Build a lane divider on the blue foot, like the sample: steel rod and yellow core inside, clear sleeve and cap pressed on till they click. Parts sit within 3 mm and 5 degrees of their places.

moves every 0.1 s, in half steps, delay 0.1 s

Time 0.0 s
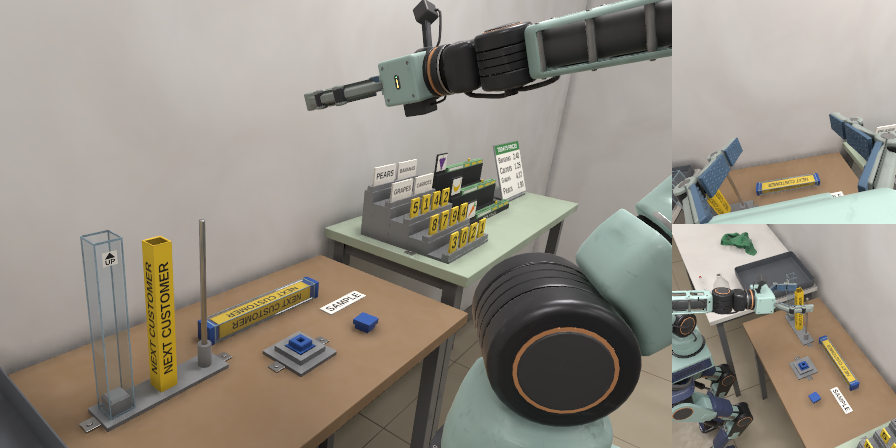C519 R502512449433524571568482571138e604481333

hold
B499499500
B498496500
B496492500
B494489500
B492485500
B491481500
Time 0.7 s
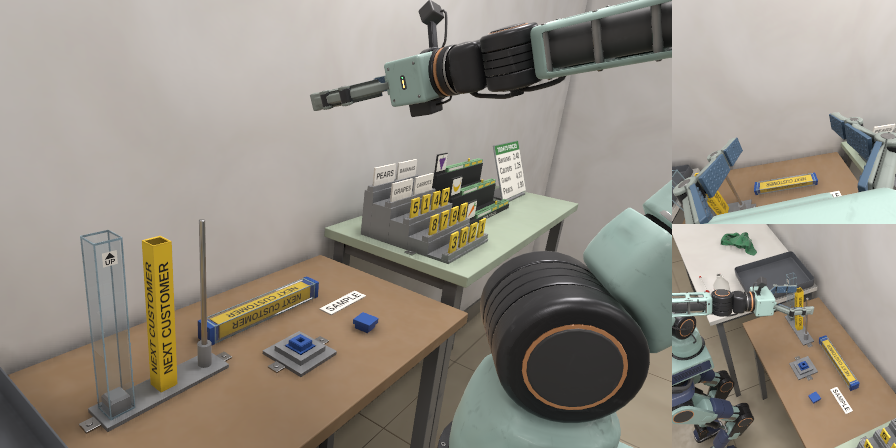C519 R506512451433524571568482571138e609481335

B489478500
B488475500
B486473500
B484470500
B483468500
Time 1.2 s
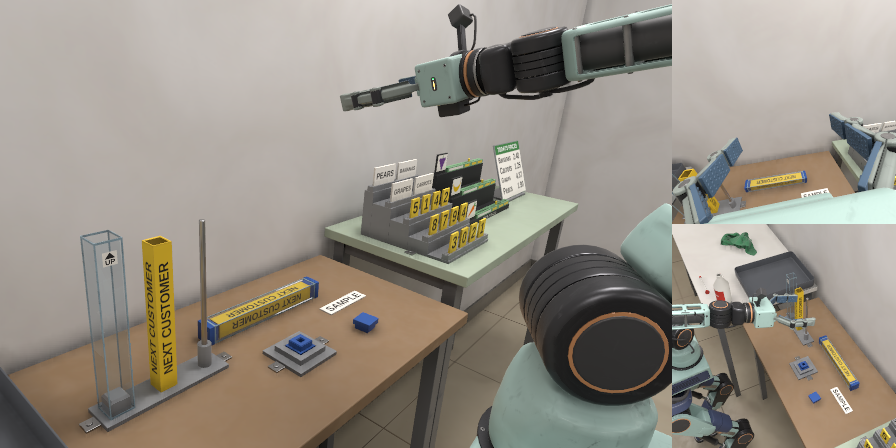C519 R519512458433524571568482571138e623481343

B483466500
B482464500
B481462500
B481462499
B480461499
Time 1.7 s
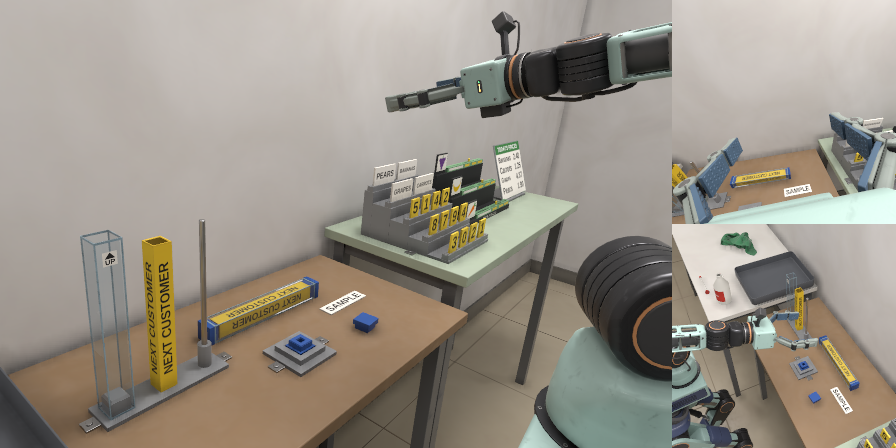C519 R538512468433524571568482571138e643481353

B480462500
B481462500
B481463500
B481463500
B482464500
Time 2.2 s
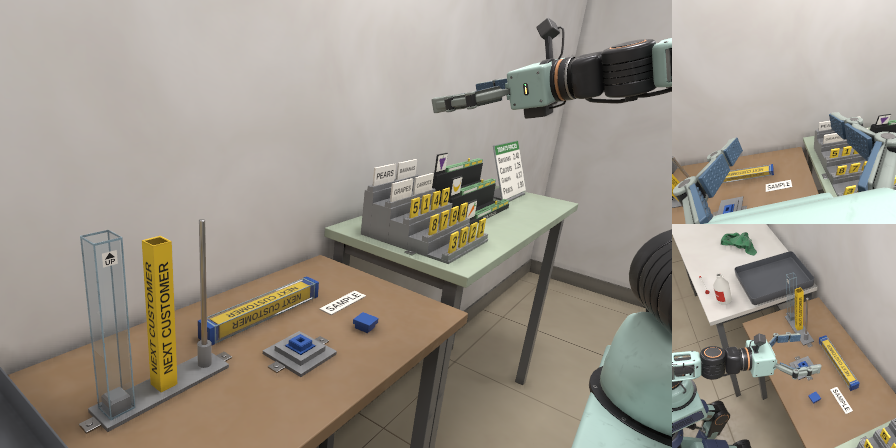C519 R559512478433524571568482571138e663481363

B483466500
B484469500
B485471500
B486473500
B488476500
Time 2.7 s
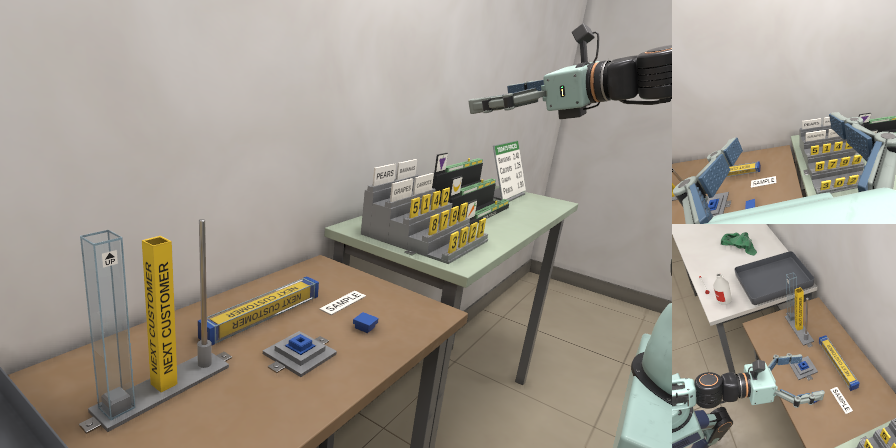C519 R577512487433524571568482571138e680481372

B490480500
B492483500
B493487500
B495490500
B497494500
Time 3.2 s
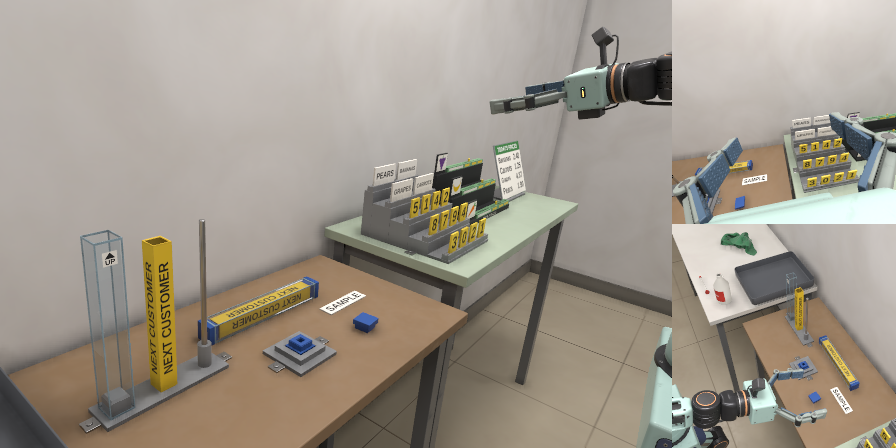C519 R586512492433524571568482571138e688481377

hold
hold
hold
hold
R480506490498500499460
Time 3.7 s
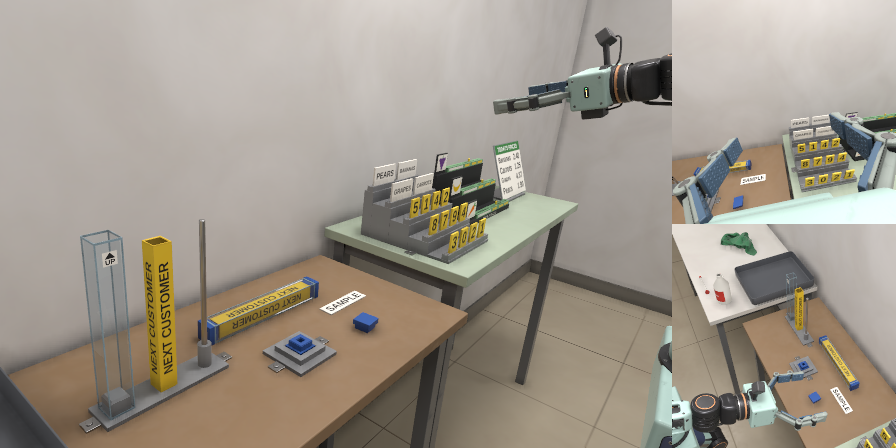C519 R587512493433524571568482571138e689481377

R457512477496500499460
R435518464495500496460
R422520457493500495460
R412524451491498496460
R410526450491498496460
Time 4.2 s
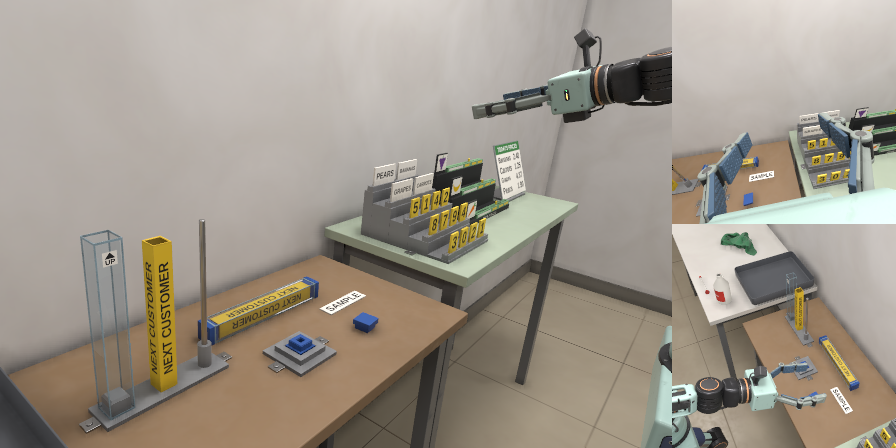C519 R572516485434529569568483571098e679474379

R412528449493498497460
R414532445493498495469
R418536445493498495500
R419538443491500496500
R422540442491500496500
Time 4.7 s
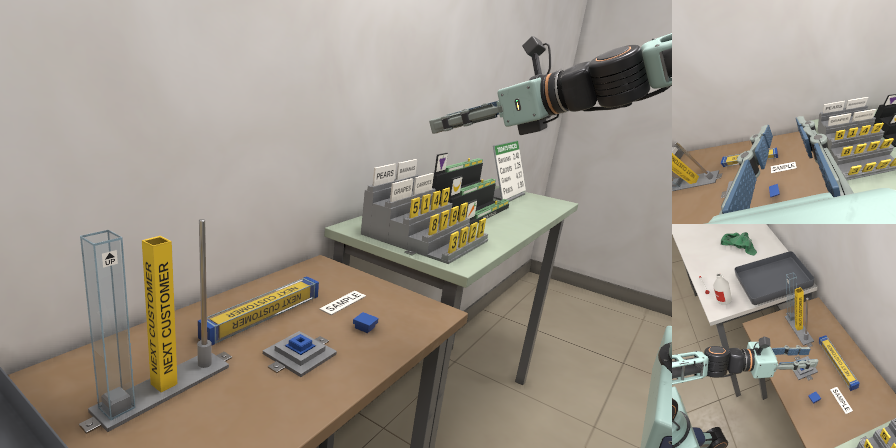C519 R548525471435536566567487573045e662466384

R425544443493498495500
R428546442493498497500
R429548440491498496500
R429550438491498496500
R429550438491498496500
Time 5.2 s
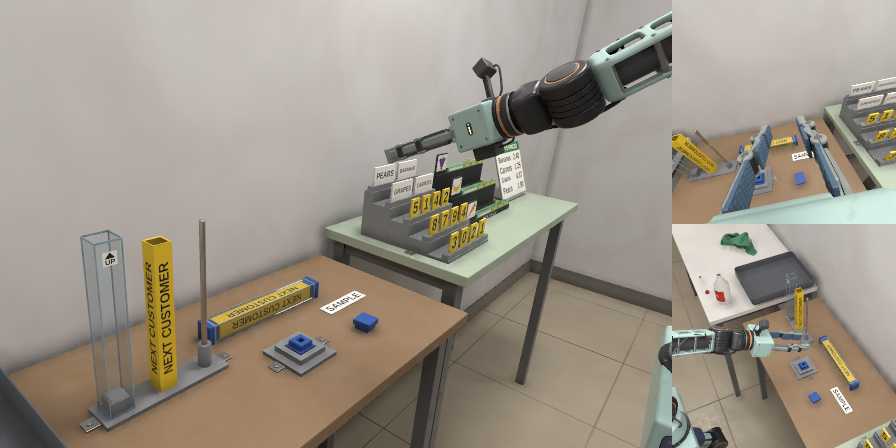C519 R527537455436544563566490574045e640460385

R431550439493498495500
R429550438493498495500
R429550438491498496500
R431550439491500496500
R431550439491500496500
